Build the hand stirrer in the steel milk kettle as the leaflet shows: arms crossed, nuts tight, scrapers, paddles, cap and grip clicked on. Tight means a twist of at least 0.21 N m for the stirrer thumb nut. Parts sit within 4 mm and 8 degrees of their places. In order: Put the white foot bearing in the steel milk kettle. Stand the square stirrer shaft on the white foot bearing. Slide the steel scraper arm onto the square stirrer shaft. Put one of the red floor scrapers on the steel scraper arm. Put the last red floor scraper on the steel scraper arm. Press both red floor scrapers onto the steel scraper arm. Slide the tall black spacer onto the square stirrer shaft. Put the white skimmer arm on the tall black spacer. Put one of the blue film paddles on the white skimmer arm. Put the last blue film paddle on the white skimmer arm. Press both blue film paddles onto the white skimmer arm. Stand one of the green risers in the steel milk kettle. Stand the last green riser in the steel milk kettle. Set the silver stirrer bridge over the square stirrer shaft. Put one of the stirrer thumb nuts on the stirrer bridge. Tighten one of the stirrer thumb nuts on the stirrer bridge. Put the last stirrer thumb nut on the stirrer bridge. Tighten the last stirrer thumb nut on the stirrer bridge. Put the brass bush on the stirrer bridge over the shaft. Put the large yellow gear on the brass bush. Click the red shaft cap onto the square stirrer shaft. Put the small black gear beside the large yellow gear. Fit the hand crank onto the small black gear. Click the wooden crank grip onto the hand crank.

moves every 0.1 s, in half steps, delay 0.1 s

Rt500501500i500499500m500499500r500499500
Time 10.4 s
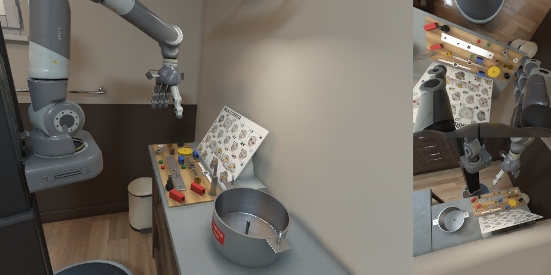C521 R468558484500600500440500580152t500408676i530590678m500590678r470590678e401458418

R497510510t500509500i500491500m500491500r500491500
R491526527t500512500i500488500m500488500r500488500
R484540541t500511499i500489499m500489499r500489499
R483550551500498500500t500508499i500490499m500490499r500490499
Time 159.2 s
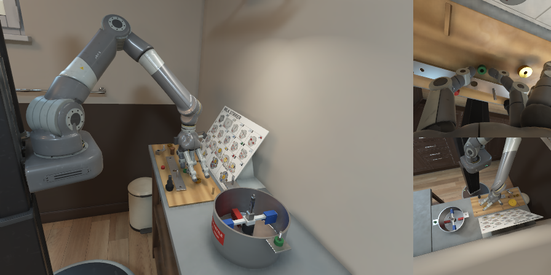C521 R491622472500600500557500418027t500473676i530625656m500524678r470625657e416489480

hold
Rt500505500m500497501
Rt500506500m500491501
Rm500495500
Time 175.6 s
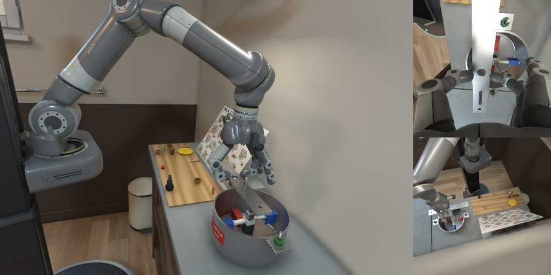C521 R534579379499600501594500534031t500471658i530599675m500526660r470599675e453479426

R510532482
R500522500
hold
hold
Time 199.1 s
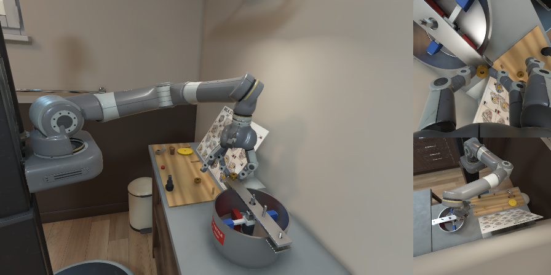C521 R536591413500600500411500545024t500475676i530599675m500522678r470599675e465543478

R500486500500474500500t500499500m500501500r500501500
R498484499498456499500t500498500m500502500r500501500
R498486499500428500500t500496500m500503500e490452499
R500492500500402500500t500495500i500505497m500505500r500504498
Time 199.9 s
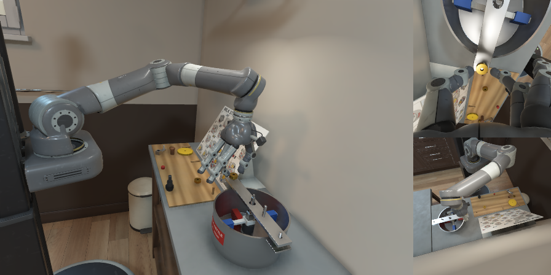C521 R536588413499600500425500433036t500470676i530616664m500529678r470615665e460519475

R499498502501392498500i500508494r500509493
R498496499501392498500e483438475
R498498499500392500500i500502498r500502498
R500500500498392499500
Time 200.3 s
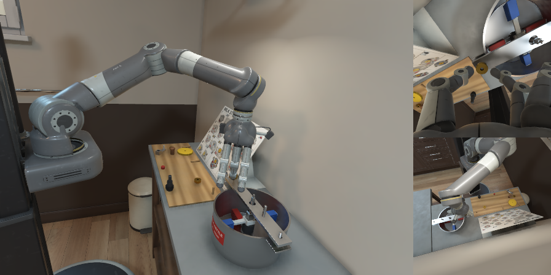C521 R536588413499600500500500400036t500470676i530623658m500529678r470624658e456505469

R500498500500392500500r500501499
R498498499500392500500i500503497r500503497e486448460
R500498500500394500500
R501500503500394500500
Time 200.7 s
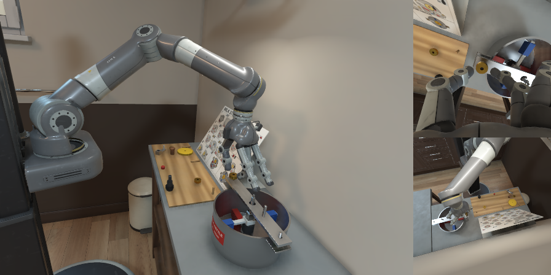C521 R536588413499600500574500433036t500470676i530622659m500529678r470622659e453493459

R500498500500392500500e490458455
R498498499500392500500
R500498500500392500500
R500498500500392500500e493470456
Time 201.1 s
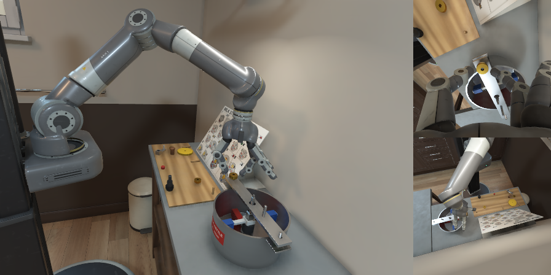C521 R536588413500600500600500500036t500470676i530622659m500529678r470622659e451486451

R500500500500392500500
R500500500500392500500
R500498500500392500500e494482460
R500498500500392500500
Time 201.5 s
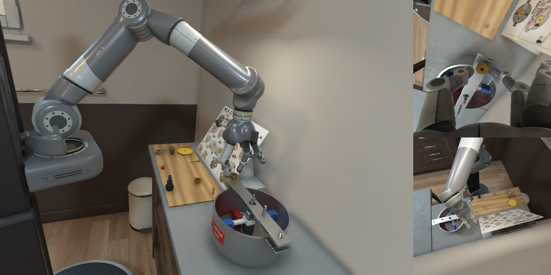C521 R536587413500600500558500581036t500470676i530622659m500529678r470622659e449479439

R500500500500394500500
R501500498502394501500e498488466
R501502498502392501500
R499504502500392500500
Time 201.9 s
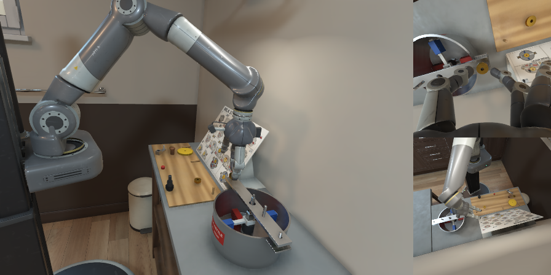C521 R536588413500600500478500598036t500470676i530622659m500529678r470622659e448476431

R499508502500392500500
R500510500500398500500
R501510498500426500500
R498508499502456501500e501496458
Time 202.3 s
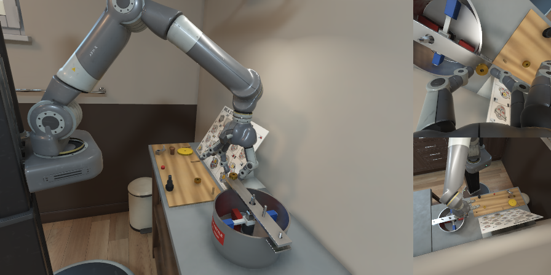C521 R536590413500600500419500559036t500470676i530622659m500529678r470622659e449475424

R497506501502472501500e501494437
R501502498501484498500
hold
hold
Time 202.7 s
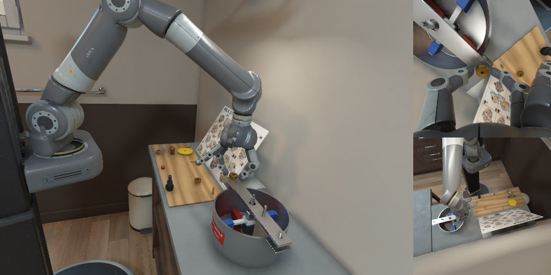C521 R536590413500600500411500546036t500470676i530622659m500529678r470622659e449474416

hold
hold
hold
R500500500500506500500t500505500i500502498m500494500r500502498
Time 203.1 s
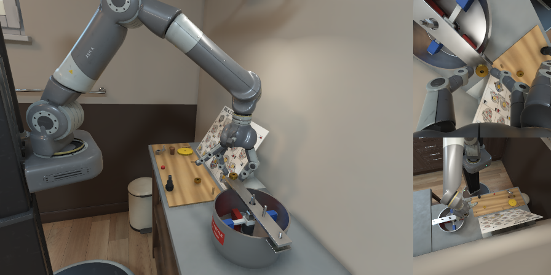C521 R536590413500600500412500547036t500470676i530622659m500529678r470622659e449474416

R500500500500514500500
R500500500500526500500t500505500
R500500500500542500500t500505500i500503497m500495500r500503497
R500500500500570500500t500501500m500497499
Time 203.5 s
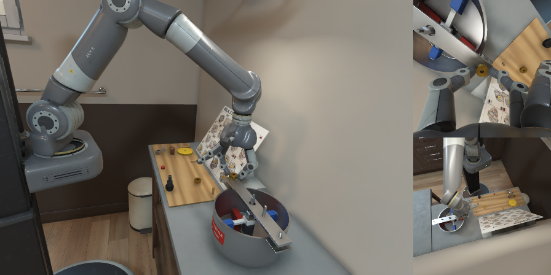C521 R536590413500600500423500564027t500474676i530621660m500524679r470621660e449474418

R500500500500594500500t500504498i500502499m500491497r500502498
R500500500500602500500t500508497i500498502m500486495r500498502
R500500500500602500500t500509496i500493505m500484494r500494505
R500500500500606500500t500510497i500492506r500492506
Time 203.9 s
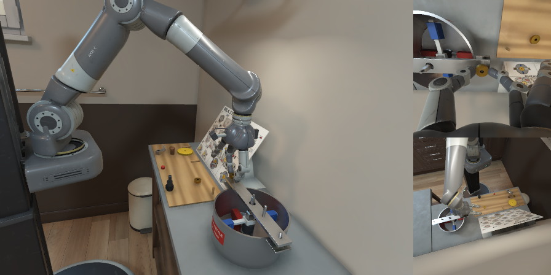C521 R536591413501600500487500599025t500475675i530619662m500523678r470618663e449475423

R498500499500608500500i500492506r500492506
R498500499500608500500i500492505r500494504
R500500500500608500500i500492505r500494504
R500500500500608500500i500492505r500495503
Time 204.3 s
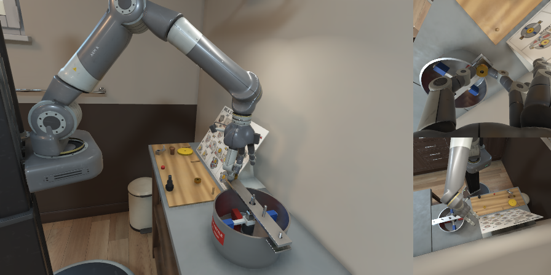C521 R536591413501600500565500576024t500475675i530608669m500523678r470609669e449476429

R498500499500608500500i500492505r500495503
R498500499500608500500i500492505r500496502
R500500500500610500500i500494503r500496502e503516541
R500500500500610500500r500496502
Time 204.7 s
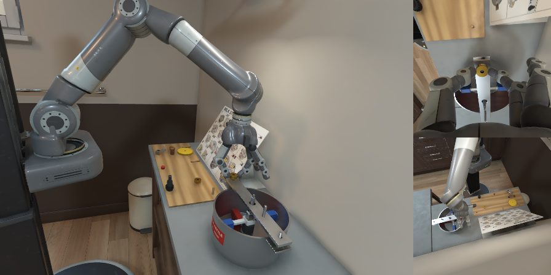C521 R536591413500600500600500502024t500475675i530599675m500523678r470603672e450479437

R500500500500608500500r500495502
R500500500500608500500t500509497i500498501
R500500500500608500500i500497501r500496502e505524548
R500500500500608500500r500496502
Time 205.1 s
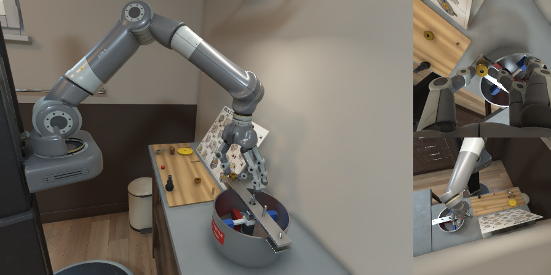C521 R536591413500600500568500427024t500475675i530597676m500523678r470598675e451483446

R500500500500608500500
R500500500500608500500
R500500500500608500500e507542551
R500500500500608500500
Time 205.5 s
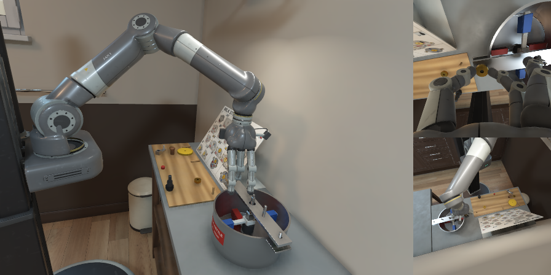C521 R536591413500600500491500400024t500475675i530595676m500523678r470595676e453491457

R500500500500608500500
R500500500500608500500
R500500500500608500500
R500500500499608502500
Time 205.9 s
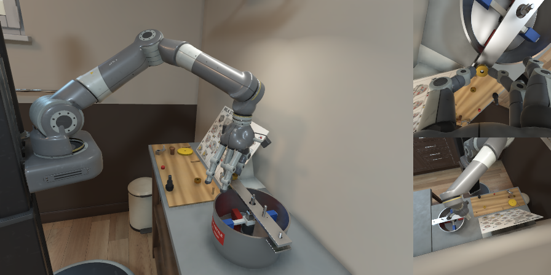C521 R536591413500600501420501440024t500475675i530595676m500523678r470595676e455502466

R500500500499608502500e516568541
R500500500500608500500
R500500500500606500500
R501500498500586500500
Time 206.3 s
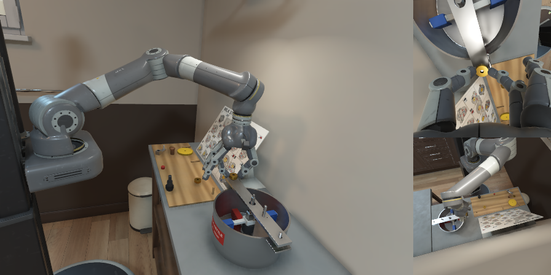C521 R536591413500600501402500519024t500475675i530595676m500523678r470595676e458516474

R501500498499560502500
R500500500500532500500
R500500500500510500500
hold
